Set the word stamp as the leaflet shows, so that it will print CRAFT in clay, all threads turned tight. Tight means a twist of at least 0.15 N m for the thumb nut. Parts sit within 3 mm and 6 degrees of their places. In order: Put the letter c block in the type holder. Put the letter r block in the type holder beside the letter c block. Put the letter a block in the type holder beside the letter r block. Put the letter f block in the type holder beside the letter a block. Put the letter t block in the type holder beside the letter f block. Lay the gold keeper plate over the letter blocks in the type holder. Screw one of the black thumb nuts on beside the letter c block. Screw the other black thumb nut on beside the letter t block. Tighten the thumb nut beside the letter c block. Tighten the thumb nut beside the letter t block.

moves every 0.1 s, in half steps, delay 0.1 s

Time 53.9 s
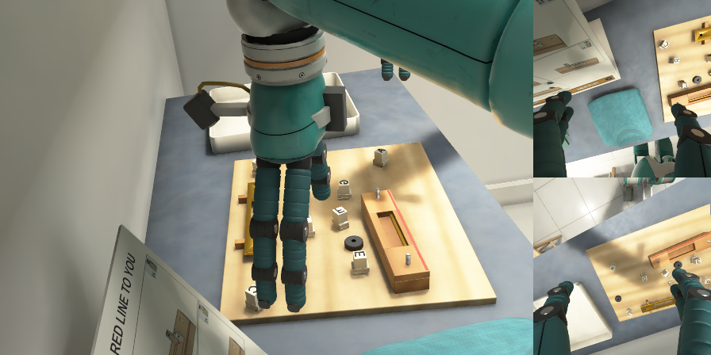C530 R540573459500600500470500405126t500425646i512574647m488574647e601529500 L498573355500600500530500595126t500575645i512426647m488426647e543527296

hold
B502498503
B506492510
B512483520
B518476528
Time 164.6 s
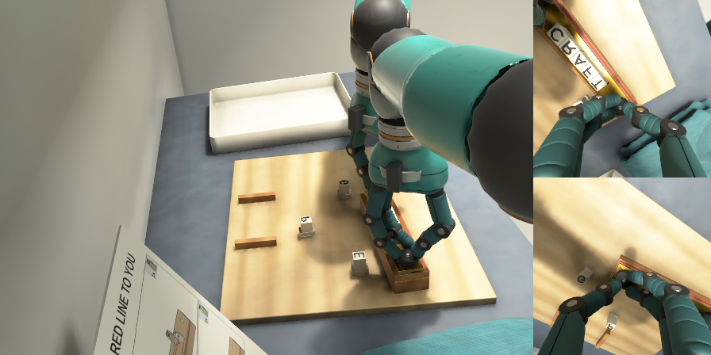C530 R524612434496600504549506413006t500491645i512516647m488512646e551539500 L531612396504600498578495438004t500509644i512490645m488484647e533540323

R505520503499574496500 L495520495498572500500
R504520501499568496500 L495520495498566500500e497508505
R504520501499544496500 L495520497498544500500
R502520500500518498500
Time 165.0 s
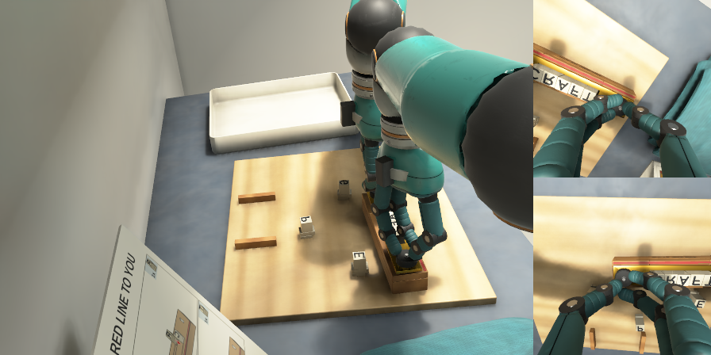C530 R525612434499600505502505400000t500492644i512517647m488499641e551539499 L531612395502600495540495408000t500509644i512500642m488484647e532541324

Rm500496498 L493520497500506498500i500505497
hold
hold
R502510500t500521488m500497498 L494510499i500503498
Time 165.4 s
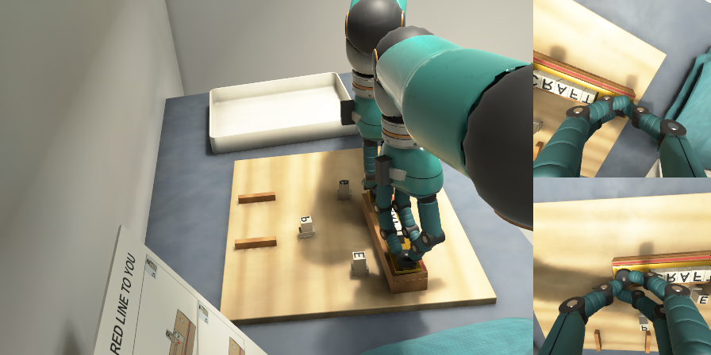C530 R525612434499600505500505400000t500492644i512517647m488499641e551539499 L531612395502600496538495408000t500509644i512501641m488484647e532541324

R502502500t500512493i500486494m500504501 L494502499t500488493i500496501m500514494
R502500498t500494499i500500498m500517504 L496500499t500506499i500483504m500500498
R502498498t500482501i500510499m500521505 L500498498t500518501i500473505m500489499
R500484500500502500500t500480501i500512500m500524504 L502484500t500521501i500476504m500487500
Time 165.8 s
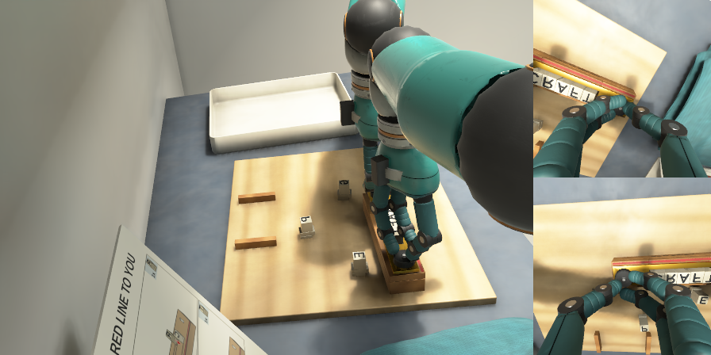C530 R525612434500600505500505400005t500490643i512516646m488507643e551539499 L530612395502600495537495407004t500510643i512493643m488484646e532541324

R500468502t500483502i500512501 L502466500i500484502m500487501
R509450505t500492501i500506501m500510501e515468504 L511446494t500507501m500494501
R522438508i500502500 L526434485m500499500
R544430519 L552430471
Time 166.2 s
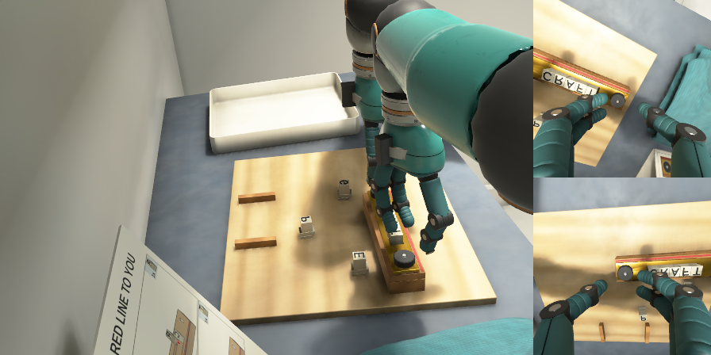C530 R526604435500600505499505400039t500471646i512528647m488527646e553535500 L532604394502600495537495407040t500529645i512473646m488471647e534538323

R561432526 L568434460e535458457
R557448523 L561450465
R539466516 L543468476
R518484509 L520484488
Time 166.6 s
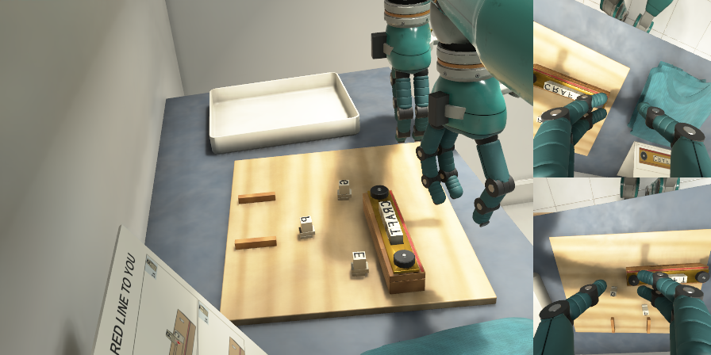C530 R538591439499600505499505400040t500471646i512528646m488528647e561528507 L544591387501600495537495407040t500529646i512473646m488472647e540530315

R505496503
hold
hold
hold
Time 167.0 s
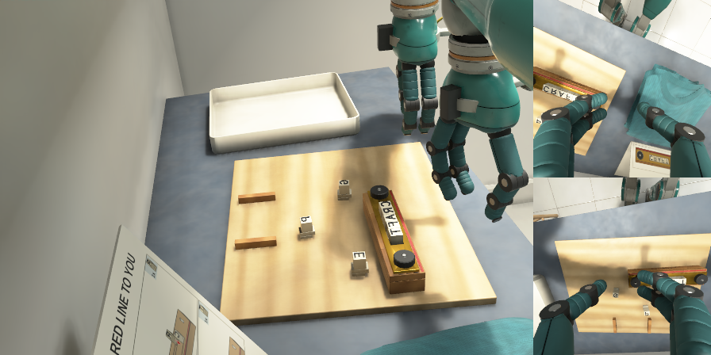C530 R539590440500600505499505400040t500471646i512528646m488528647e562527508 L546590386502600495537495407040t500529646i512473646m488472647e541529313

hold
hold
hold
hold
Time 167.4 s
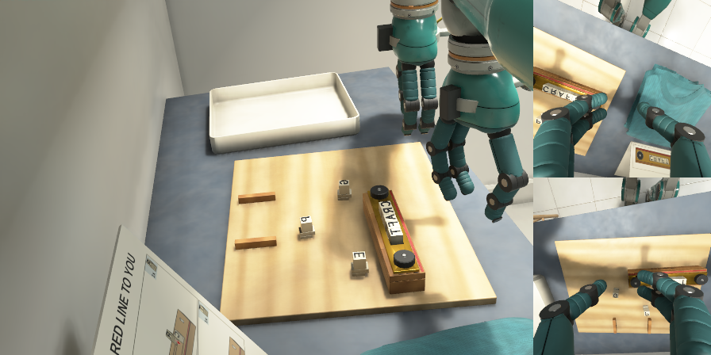C530 R539590440500600505499505400040t500471646i512528646m488528647e562527508 L546590386502600495537495407040t500529646i512473646m488472647e541529314

done
